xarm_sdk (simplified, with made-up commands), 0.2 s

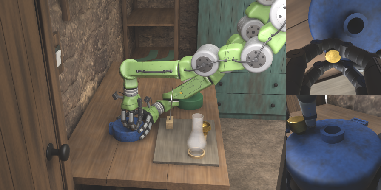R 634 16 30, 67 71 -21, 73 -69 0, 126, tips 18 -76 145, 18 75 146, -18 73 147, -18 -74 146. L 612 69 70, -1 0 -100, -41 -91 0, 0, tips 19 4 146, 18 -6 146, -18 -5 146, -18 5 146. Base. Camera 381 1345 825, 13 -89 -43, -99 -13 -3
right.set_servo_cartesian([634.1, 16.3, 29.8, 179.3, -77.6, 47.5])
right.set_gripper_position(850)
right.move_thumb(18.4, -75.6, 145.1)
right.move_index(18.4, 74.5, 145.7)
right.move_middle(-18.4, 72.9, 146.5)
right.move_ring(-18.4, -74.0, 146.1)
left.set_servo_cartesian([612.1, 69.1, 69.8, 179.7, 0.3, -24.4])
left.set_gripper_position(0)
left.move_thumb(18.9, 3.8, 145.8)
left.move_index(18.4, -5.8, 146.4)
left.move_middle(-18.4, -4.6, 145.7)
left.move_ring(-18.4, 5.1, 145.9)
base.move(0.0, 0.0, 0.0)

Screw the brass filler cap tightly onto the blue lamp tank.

right.set_servo_cartesian([633.1, 16.2, 28.9, 179.0, -77.7, 47.8])
right.set_gripper_position(805)
right.move_thumb(17.8, -52.6, 151.1)
right.move_index(18.4, 34.5, 152.7)
right.move_middle(-17.4, 34.8, 152.5)
right.move_ring(-18.4, -32.3, 152.9)
left.set_servo_cartesian([612.1, 69.4, 69.8, 179.7, 0.3, -49.4])
left.move_thumb(18.8, -16.7, 133.9)
left.move_index(18.4, 25.2, 126.4)
left.move_middle(-18.4, 24.9, 126.9)
left.move_ring(-18.4, -25.0, 126.9)
base.move(-0.1, 0.1, 0.0)
